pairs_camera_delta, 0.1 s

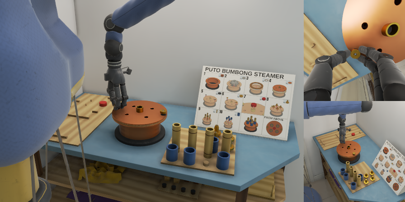R -162 12 1367, 0 92 40, 56 33 -76, 20, tips 0 -22 177, 15 21 178, -15 20 179. Base. Camera 696, 0 -92 -40

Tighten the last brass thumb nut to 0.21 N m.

position x=+0 y=+0 z=+0 rotation rx=+0.1 ry=+7.6 rz=+3.2 grip=-16 thumb thumb_x=+0 thumb_y=+7 thumb_z=-3 index index_x=+0 index_y=-8 index_z=-2 middle middle_x=+0 middle_y=-6 middle_z=-3 | base forward=+0 left=+0 turn_left=+0.0
